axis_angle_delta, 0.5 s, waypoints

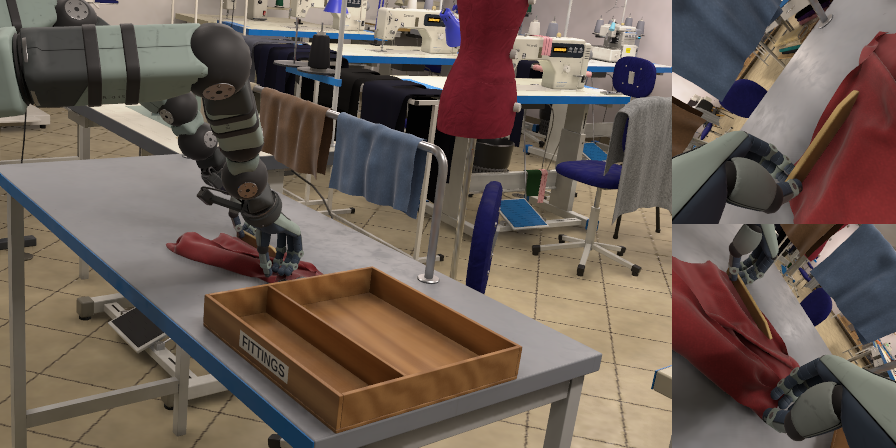R 591 -124 844, 0 0 -100, 97 25 0, 9, tips 12 28 104, 18 51 105, 3 50 105, -11 51 102. L 654 72 837, -1 -1 -100, -99 12 0, 3, tips 13 -34 103, 17 -50 105, 3 -49 105, -11 -47 102. Base. Camera -175 -1245 1354, 59 75 -30, 80 -60 9

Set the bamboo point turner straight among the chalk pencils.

right position: 0.0 0.0 -0.9; gripper: 0.9; thumb: 0.1 0.0 0.0; index: 0.0 0.0 0.0; middle: 0.0 0.0 0.0; ring: 0.0 0.0 0.0
left position: 0.0 0.0 -0.2; rotation: 0.37 0.92 -0.09 0.1; gripper: 0.0; thumb: 0.0 -1.4 -0.6; index: 0.0 1.0 -0.4; middle: 0.0 0.2 -0.1; ring: 0.0 0.2 -0.1
base: 0.0 0.0 0.0
